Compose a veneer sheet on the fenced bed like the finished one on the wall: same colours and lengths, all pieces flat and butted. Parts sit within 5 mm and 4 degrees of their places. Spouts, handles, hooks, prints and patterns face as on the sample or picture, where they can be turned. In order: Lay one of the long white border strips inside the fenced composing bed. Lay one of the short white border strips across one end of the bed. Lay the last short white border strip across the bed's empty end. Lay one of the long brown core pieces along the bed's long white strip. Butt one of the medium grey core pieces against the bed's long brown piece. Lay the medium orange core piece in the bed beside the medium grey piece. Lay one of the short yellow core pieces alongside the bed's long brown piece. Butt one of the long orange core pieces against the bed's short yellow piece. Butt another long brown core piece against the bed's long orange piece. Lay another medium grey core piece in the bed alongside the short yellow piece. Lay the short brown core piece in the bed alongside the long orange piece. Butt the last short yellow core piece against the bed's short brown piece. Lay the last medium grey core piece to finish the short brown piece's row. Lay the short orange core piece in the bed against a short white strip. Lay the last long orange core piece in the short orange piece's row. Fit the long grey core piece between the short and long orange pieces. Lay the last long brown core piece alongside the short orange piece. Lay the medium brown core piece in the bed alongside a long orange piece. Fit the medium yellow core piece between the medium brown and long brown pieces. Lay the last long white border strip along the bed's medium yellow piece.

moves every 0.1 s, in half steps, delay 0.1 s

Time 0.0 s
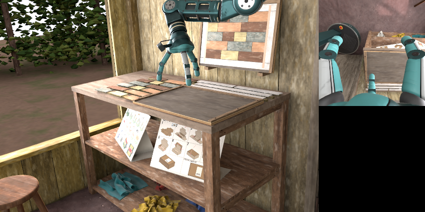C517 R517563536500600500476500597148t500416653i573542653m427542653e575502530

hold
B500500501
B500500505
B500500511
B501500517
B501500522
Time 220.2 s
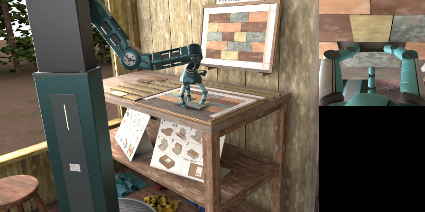C517 R529608604500600500521500402069t500458652i536521652m462522652e467551593

Rt500496500i503502500m498501500
Ri504502500
Rt500497501
hold
hold
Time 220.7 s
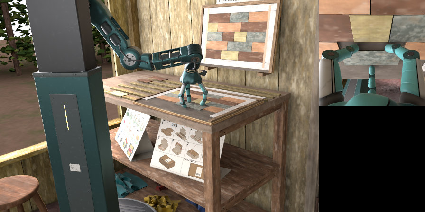C517 R529608604500600500521500402075t500454652i539523652m460523652e467551593

R500498500502500500500t500501500
R498496498507500491500
R500492500513500485500
R507496507511500489500
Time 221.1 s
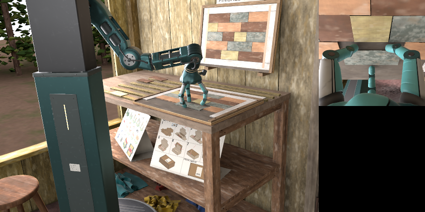C517 R530607604503600502521501402076t500454653i540523652m460523652e466551593

R515498515
R520500518
R518500519
R511500513
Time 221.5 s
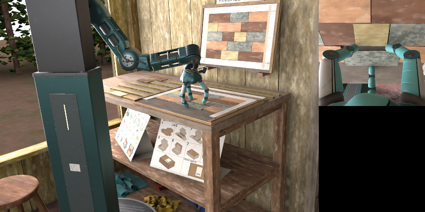C517 R532607606507599507522505402076t500454653i540523652m460523652e466551593

hold
R500500500
hold
hold
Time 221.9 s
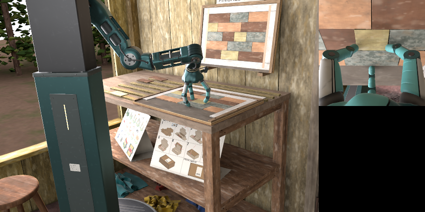C517 R534607608507600507522505402076t500454653i540523652m460523652e468551593

hold
R495490506t500506500i495497500m505497500
R489480515500498498500t500512499i490495500m510494500
R487474537500484494500i490494500m510494500
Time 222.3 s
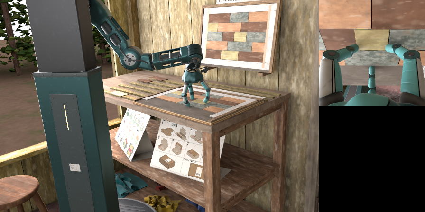C517 R533606608507600507521505402074t500455653i539523652m461523652e467551594

R489476559499464488500t500503500i497498500m503498500
R504482574496444474500t500506499i492495498m508495498
R523488580495428462500t500502500i498499500m502499500
R533488586494422456500t500504499i494497499m506497499
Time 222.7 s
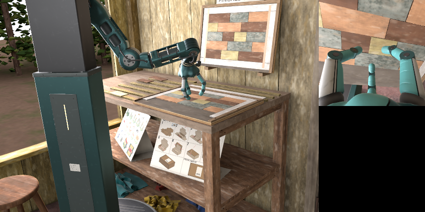C517 R532601619516598508544500410054t500465652i531518652m469518652e465552598

R535486585492422454500t500499501i501500501m499501501
R529484582488422455500
R524482578484420455500
R518480577482420457500
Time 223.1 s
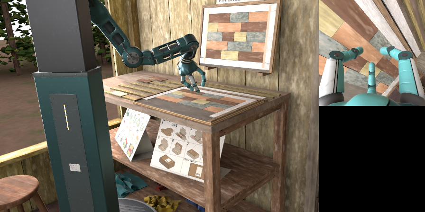C517 R539598637540590519582474449049t500467652i528516652m472516652e467551606

R510482577479420460500
R500484574475420464500
R492488571473418468500
R479492568472416472500
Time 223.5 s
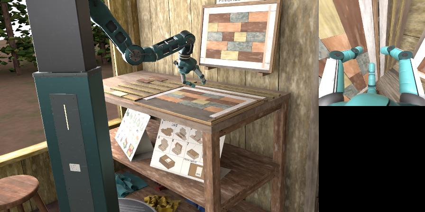C517 R542594656550580534581443514050t500466653i529516652m471517652e467549616

R471496565470416476500
R461500559466416483500
R452504556467416487500
R442508553467416493500
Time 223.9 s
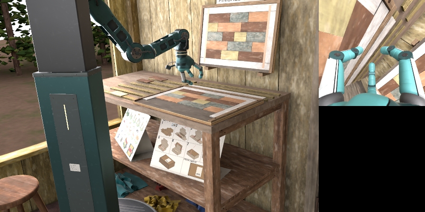C517 R536593668540581543551441563050t500466653i529516652m471517652e466548621

R438510549467416495500
R442510553471414492500
R451510560477412488500
R463510569483412483500
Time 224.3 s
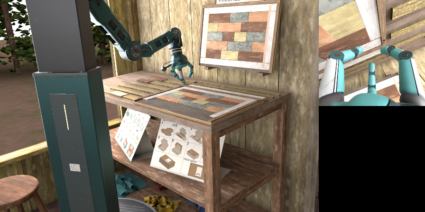C517 R523596679518589542498458591050t500466653i529516652m471517652e462547629

R472508577488412479500
R472508581492412477500
R466508581494412474500
R461508583494412474500
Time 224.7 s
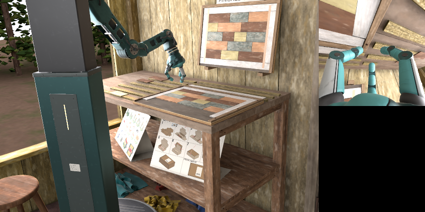C517 R516598695504592539437472573050t500466653i529516652m471517652e458546636

R455504584494412474500
R447500589496412474500
R439500591498412474500
R431500592500414472500
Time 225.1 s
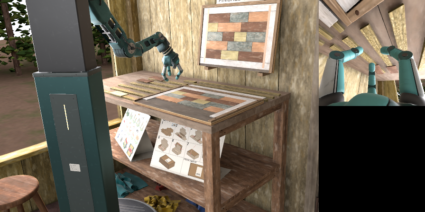C517 R506599712497594535402490519050t500466653i529516652m471517652e453545641

R425502588502418472500
R432502574504432476500
R448502554505450484500
R472500528503474492500
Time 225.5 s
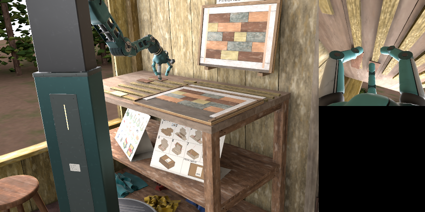C517 R491599730496595532408509462050t500466653i529516652m471517652e448544646

R493500509502492498500
R500500500
hold
hold
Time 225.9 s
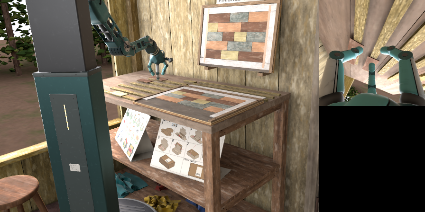C517 R488599734496594533414513451050t500466653i529516652m471517652e447543647

R500498500
Re500508498
Re500516498
Re500522498
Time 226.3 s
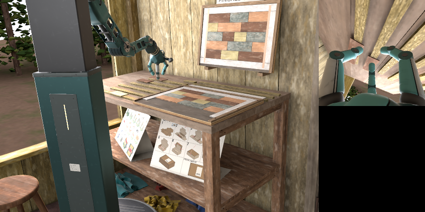C517 R488599734496594533414513451050t500466653i529516652m471517652e447544647

Re500526500
Re500530500
Re500534502
Re500534502
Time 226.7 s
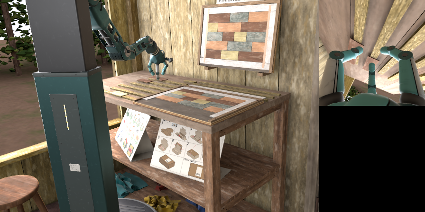C517 R487599734495594533414513451050t500466653i529516652m471517652e447549646

R500498500e502536504
Re502536506
Re502536506
Re502536506
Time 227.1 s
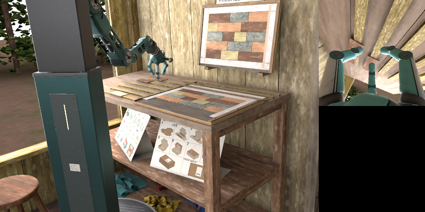C517 R487599734496594533414513451050t500466653i529516652m471517652e447559647

Re503536508
Re505536508
Re505534510
Re505532510
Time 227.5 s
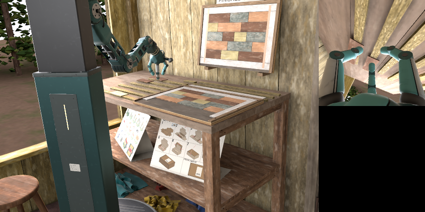C517 R487599734496594533414513451050t500466653i529516652m471517652e448565649

Re505528510
R500502500e505524508
Re502518506
Re502514504
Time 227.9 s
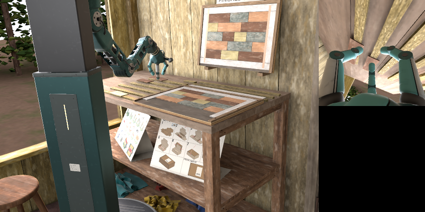C517 R488599734496594533414513451050t500466653i529516652m471517652e449571651

hold
R500502500e500508502
hold
hold
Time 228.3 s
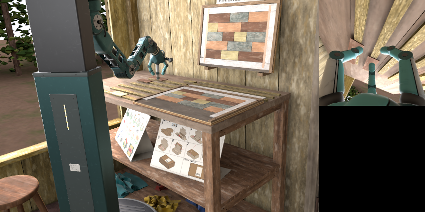C517 R488599734495594533414513451050t500466653i529516652m471517652e449573651

hold
hold
R492500521
R483500543
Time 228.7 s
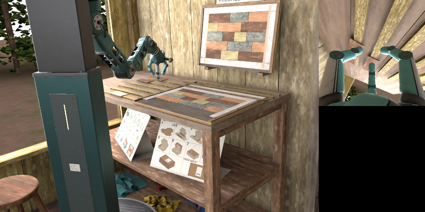C517 R488599734495594533414513451050t500466653i529516652m471517652e449573652

R475504568
R471512583
R469514585
R474516574
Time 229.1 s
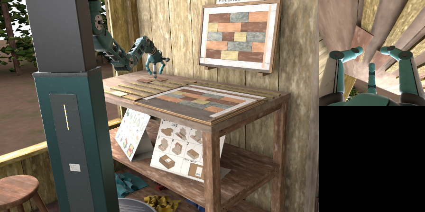C517 R482601749495594533414513451050t500466653i529516652m471517652e448566660

R482510554
R489504533
R493500515
R498500504
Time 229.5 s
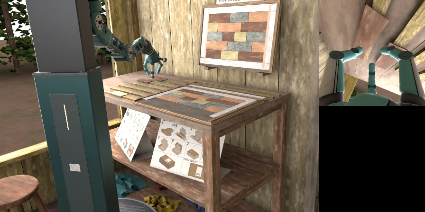C517 R478602760495594533414513451050t500466653i529516652m471517652e446554669

hold
hold
Rt500491500i496498501m504498501
Rt500488501
Rt500488501i492495497m508495497
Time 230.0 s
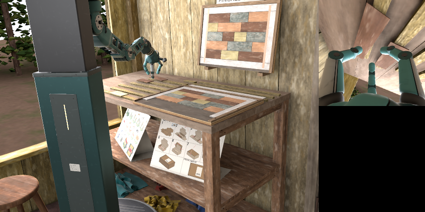C517 R478602760495594533414513451051t500462653i527516653m473516653e446554669

Rt500488500i492495497m508495497
Rt500488500i492495497m508495497
Rt500488500i492495497m508495497
Rt500488499i492496496m508496496
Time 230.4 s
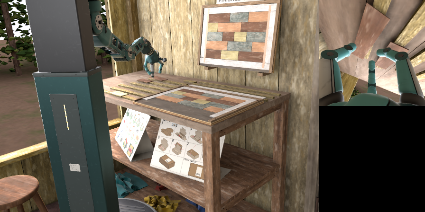C517 R478602760495594533414513451048t500446653i518511650m482511650e446554669

Rt500489499i493496496m508496496
Rt500491499i494496497m507496497
Rt500494500i494497498m506497498
Rt500495500i495497498m506497498
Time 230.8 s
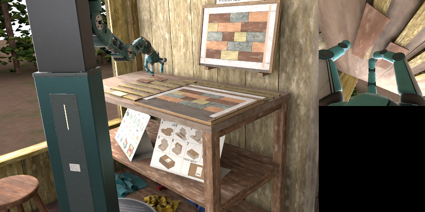C517 R478602760495594533414513451043t500433653i510506646m490506646e446554669

Rt500496500i495497498m506497497
R500502500t500498500i498499499m502499499
R500514500t500498500i498499499m503499498
R500526500i498499499
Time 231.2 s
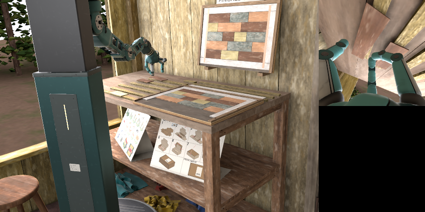C517 R478603760495594533414513451041t500429653i507504645m493504645e446554669

R500534500
R500534500t500498500
R500530500
R500522500
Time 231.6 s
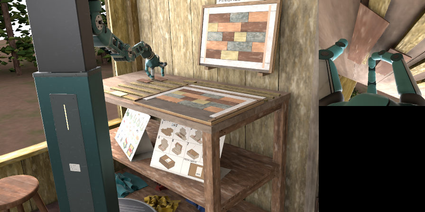C517 R478610760495594533414513451043t500427653i507504645m494504645e446554669

R500512500t500498500
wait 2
Rt500498500
Rt500506501
Rt500505501
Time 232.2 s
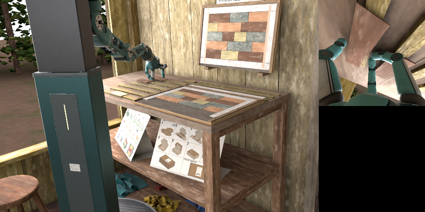C517 R478612760495594533414513451044t500425653i507504645m494504645e446554669

Rt500505501
Rt500506501
hold
Rt500506501
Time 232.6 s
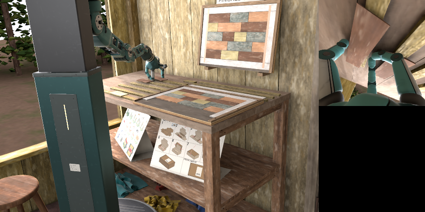C517 R478612760495594533414513451040t500431654i507504645m494504645e446554669

Rt500506501
Rt500506501
Rt500506501
Rt500506500
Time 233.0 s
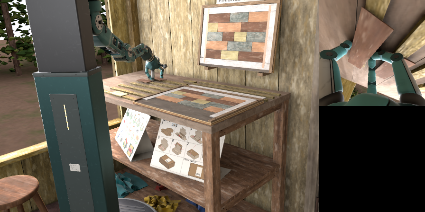C517 R478612760495594533414513451036t500438655i507504645m494504645e446554669

Rt500506500m502499499
Rt500506500
Rt500506500
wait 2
R500498500t500504500
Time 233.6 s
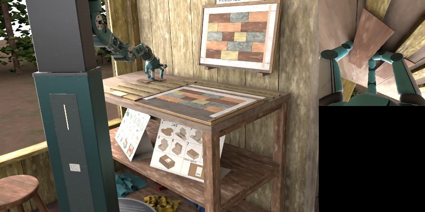C517 R478612760495594533414513451034t500441655i507504645m493504645e446554669

R500488500
R502476496
R509464481500502500500
R519460460500508504500
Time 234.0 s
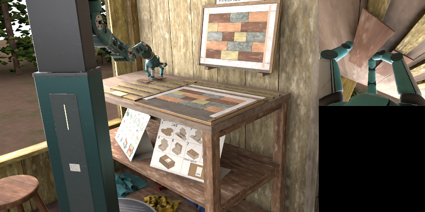C517 R479607758496594533413513452034t500440655i507504645m493504645e446556667

R543466436501530514500
R568474420500554524500
R581476415500574530500
R579474415503582534500
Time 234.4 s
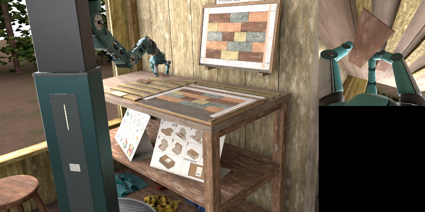C517 R489602745494593535403502477034t500440655i507504645m493504645e450562662

R573476416505586534500
R567482416505588534500
R559486415505588536500
R557486417507586536500
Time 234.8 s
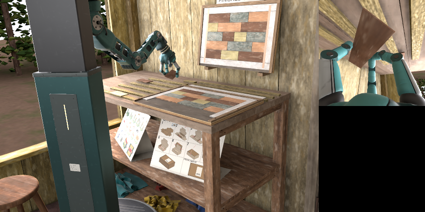C517 R504597728495590543410478538034t500440655i507504645m493504645e458564657

R564484427514584529500
R577482438524584522500
R590482445534582517500
R600480450541580515500
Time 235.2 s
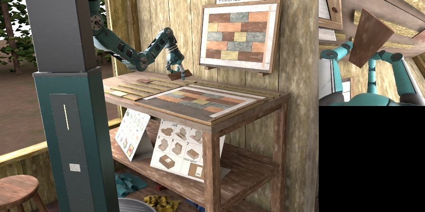C517 R519593714508583555453454576034t500440655i507504645m493504645e466565650

R598480446543578517500
R590482443546576520500
R581482437546576524500
R573478434548574526500
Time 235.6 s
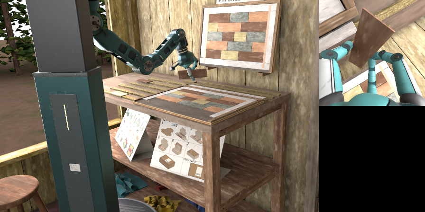C517 R540589702534565568505427568034t500440655i507504645m493504645e474567640

R564474427549572530500
R558472423549570534500
R551472418549566538500
R543474414550564542500
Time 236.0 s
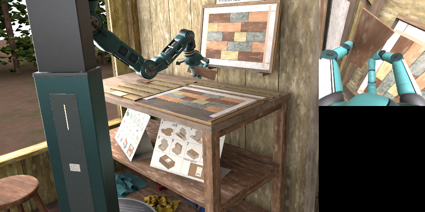C517 R554583687556552565549417525034t500440655i507504645m493504645e479570628

R533476407548564546500
R524480402546562550500
R511490395543560555500
R501500392541560557500
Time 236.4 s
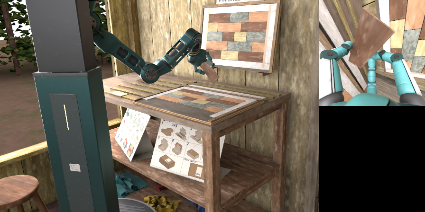C517 R561578666565553554574440469034t500440655i507504645m493504645e482572616

R491510386537560561500
R481520385531560564500
R470528382527560564500
R464532381523560564500
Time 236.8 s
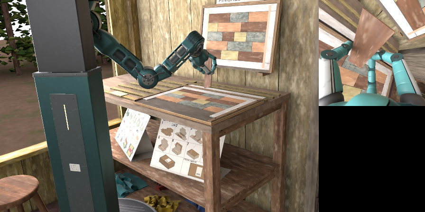C517 R558581642558570541567487427034t500440655i507504645m493504645e482575603

R456534381519560565500
R450536384515564565500
R445538388513566565500
R441540392511566565500
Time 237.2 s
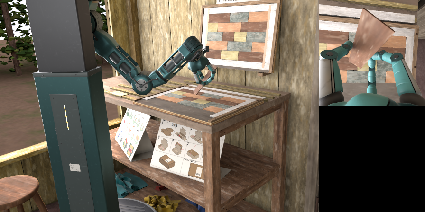C517 R548589616537588530526521406034t500440655i507504645m493504645e477579591

R438540399509568563500
R434538405509568561500
R433538413509570559500
R437534419509570557500
